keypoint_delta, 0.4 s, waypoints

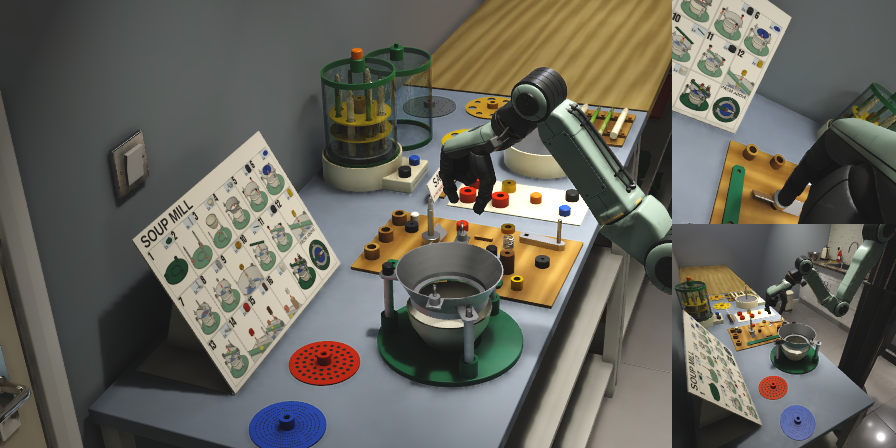R 177 878 1622, -3 100 2, -69 -4 72, 21, tips 19 28 148, 20 83 150, 8 53 90, -13 49 80. Base. Camera 1059, -3 49 87, 100 6 0

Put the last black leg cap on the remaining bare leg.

R503553587490500493519500511t500500500i500500500m500500500r500500500 B500500500
